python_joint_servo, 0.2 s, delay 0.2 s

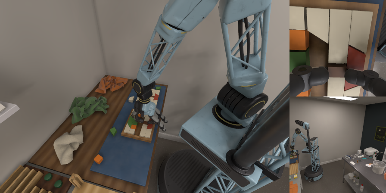R joints -71 29 -36 138 38 28 147, 376 258 51, -6 -4 -100, -81 -58 7, 22, tips 0 -25 158, 30 114 166, 0 20 160, -30 112 167. Torso joints 514. Camera 16 606 687, 56 -51 -65, -66 -75 3
arm.servo_j([-1.237, 0.504, -0.626, 2.405, 0.661, 0.483, 2.568])
arm.gripper.move(0.022)
arm.move_thumb(0.000, -0.025, 0.158)
arm.move_index(0.030, 0.114, 0.166)
arm.move_middle(0.000, 0.020, 0.160)
arm.move_ring(-0.030, 0.112, 0.167)
torso.move(0.514)

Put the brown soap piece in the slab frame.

arm.servo_j([-1.232, 0.505, -0.621, 2.408, 0.667, 0.477, 2.562])
arm.gripper.move(0.019)
arm.move_thumb(0.000, -0.024, 0.158)
arm.move_middle(0.000, 0.019, 0.160)
arm.move_ring(-0.030, 0.113, 0.166)
